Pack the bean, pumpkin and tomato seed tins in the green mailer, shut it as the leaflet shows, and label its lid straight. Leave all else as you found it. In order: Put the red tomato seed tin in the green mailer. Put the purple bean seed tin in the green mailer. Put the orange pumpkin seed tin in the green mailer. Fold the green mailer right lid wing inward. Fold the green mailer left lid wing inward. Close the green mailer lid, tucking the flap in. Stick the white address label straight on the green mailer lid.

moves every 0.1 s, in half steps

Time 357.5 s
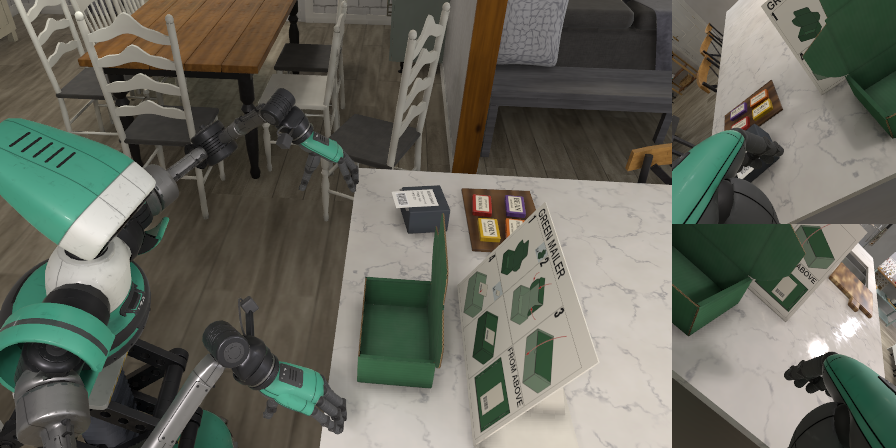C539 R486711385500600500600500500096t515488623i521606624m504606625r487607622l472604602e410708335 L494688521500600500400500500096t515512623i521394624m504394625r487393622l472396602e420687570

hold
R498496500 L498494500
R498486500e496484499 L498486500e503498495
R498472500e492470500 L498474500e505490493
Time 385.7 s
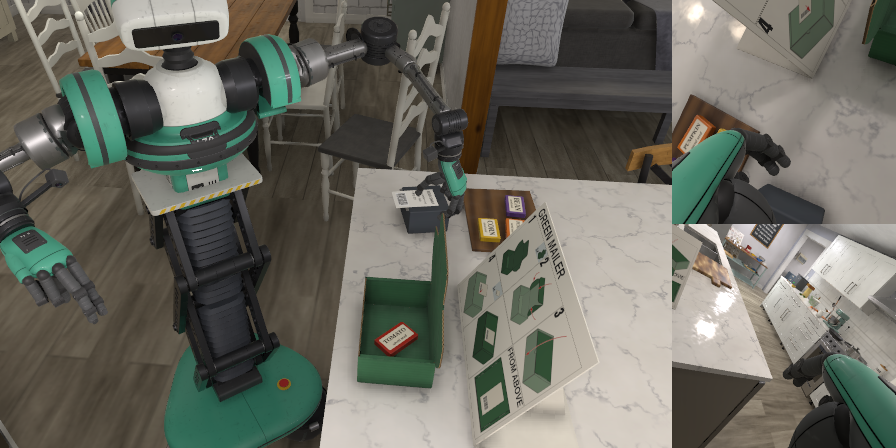C539 R400661401524595480574469441096t515488623i523606624m506606625r490540567l479539560e309657472 L559709534455585528428447546066t515493624i524413625m507413625r490460566l479461559e526632606

L607524576495484490500
L608524574494484487500
L609526570493484485500
L610526566492482480500
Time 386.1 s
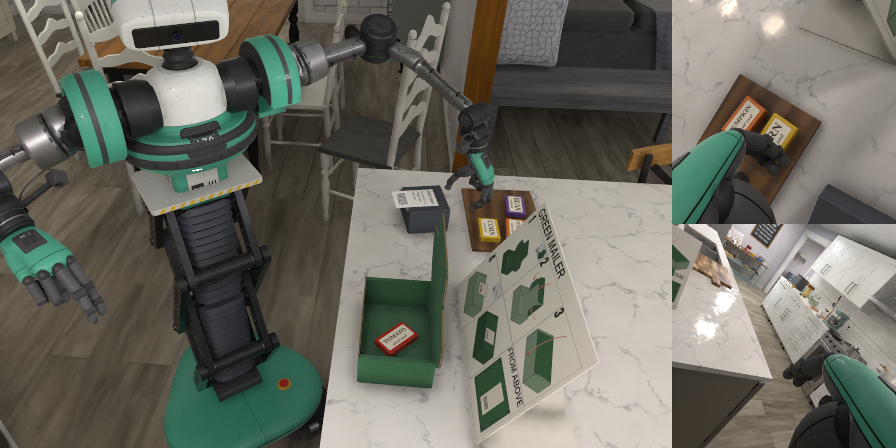C539 R400661401524595480574469441096t515488623i523606624m506606625r490540567l479539560e309657472 L584715551460589519419455539066t515493624i524413625m507413625r490460566l479461559e525632606

L612524561492480474500
L612518556490480469500
L610516549489478464500
L595510538490478463500
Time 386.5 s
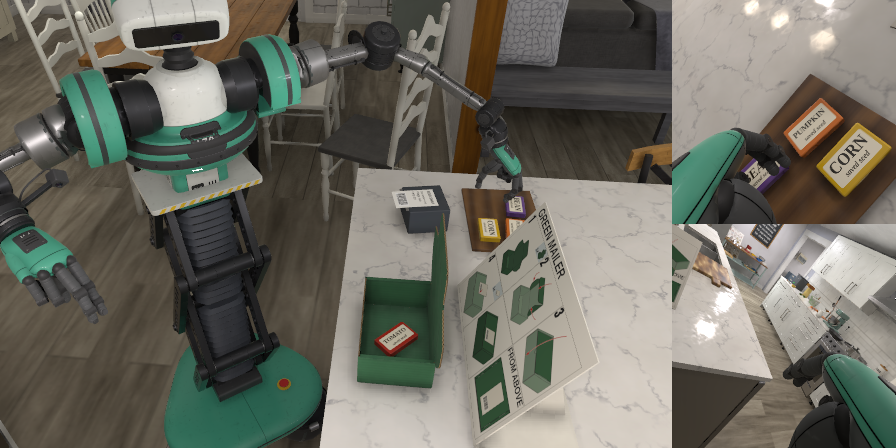C539 R400661401524595480574469441096t515488623i523606624m506606625r490540567l479539560e309657472 L608719563476597508407475528066t515493624i524413625m507413625r490460566l479461559e527636604

L576506525492480463500
L557500514492484468500
L540500508493488476500
L523502502496494486500
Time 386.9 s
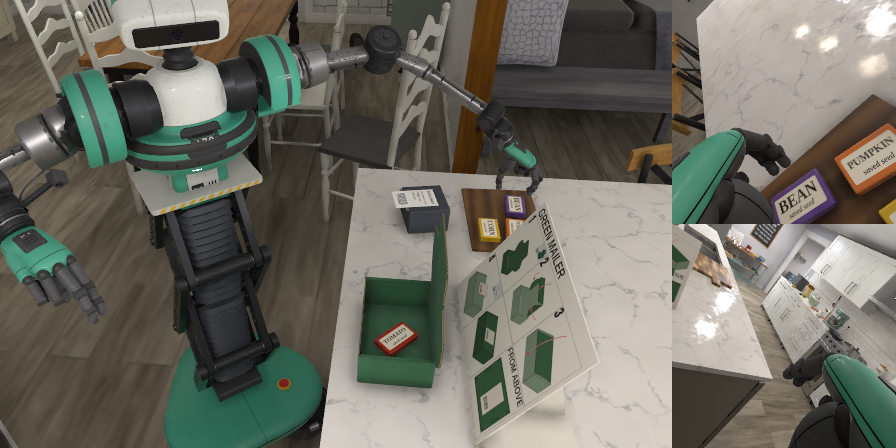C539 R400661401524595480574469441096t515488623i523606624m506606625r490540567l479539560e309657472 L621720567497600501402497518066t515493624i524413625m507413625r490460566l479461559e528638604

hold
hold
hold
L507520509
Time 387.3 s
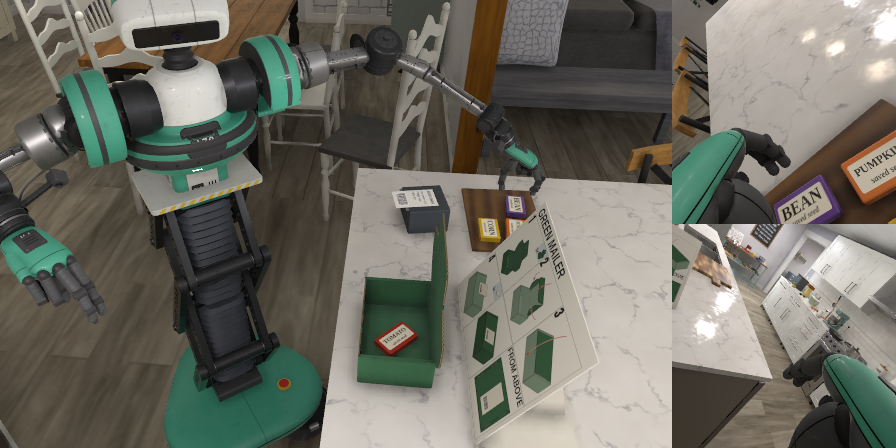C539 R400661401524595480574469441096t515488623i523606624m506606625r490540567l479539560e309657472 L623720567500600500401500517066t515493624i524413625m507413625r490460566l479461559e528639603

L513542517
L512552519
L512548515
L507542509
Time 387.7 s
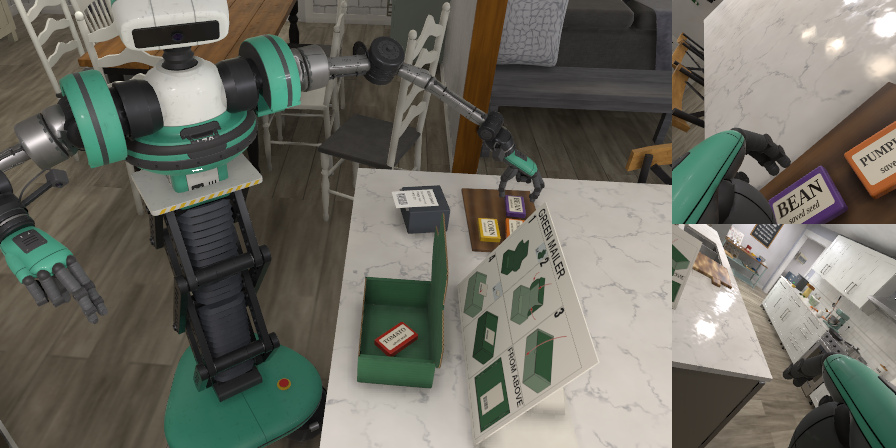C539 R400661401524595480574469441096t515488623i523606624m506606625r490540567l479539560e309657472 L625729570499600500401499517066t515493624i524413625m507413625r490460566l479461559e529645600

L503538503
L499532502
L500530500
L500520500
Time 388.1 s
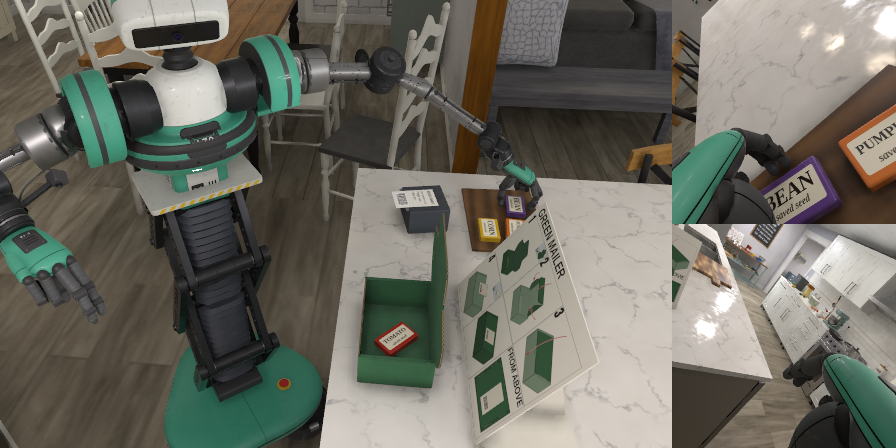C539 R400661401524595480574469441096t515488623i523606624m506606625r490540567l479539560e309657472 L625737571499600500401499517066t515493624i524413625m507413625r490460566l479461559e530650597

hold
Lm500499501
Lt500497500i500503500m500503501
Lt500494500i500505500m500505501
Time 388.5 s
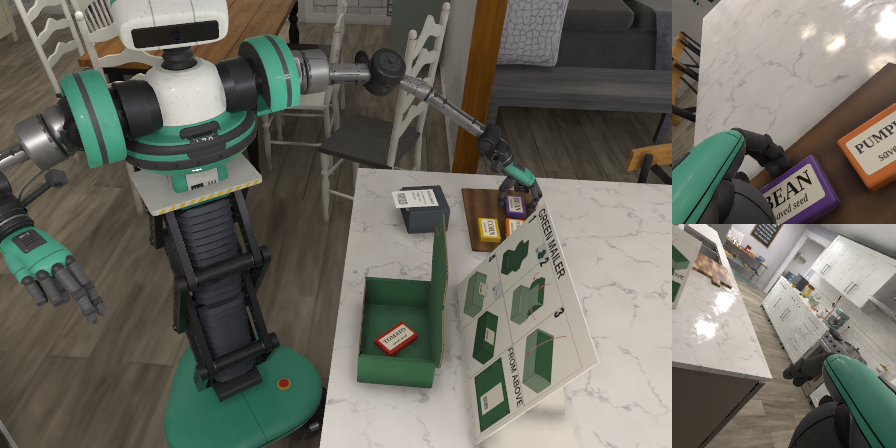C539 R400661401524595480574469441096t515488623i523606624m506606625r490540567l479539560e309657472 L626737571500600500401500517063t515492624i524414625m506414625r490460566l479461559e530650597

hold
Lt500495500i500505500m500505500
Lt500495500i500505500m500505500
Li500505500m500505500
